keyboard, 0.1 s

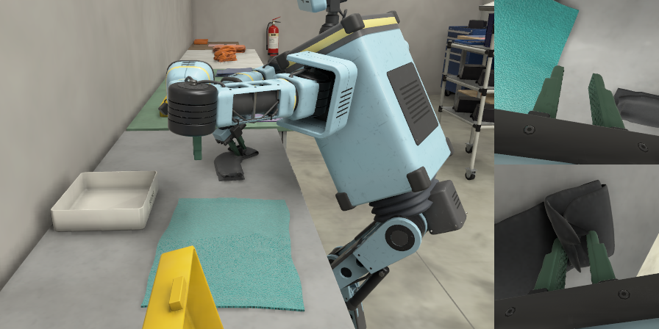R -28 506 1563, 36 87 33, 64 -49 59, 23. L -139 398 1200, -1 100 1, -16 -1 99, 30. Base. Camera 1330, 0 34 94, 100 1 0

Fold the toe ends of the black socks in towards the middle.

R> a6 r4 s5 z2
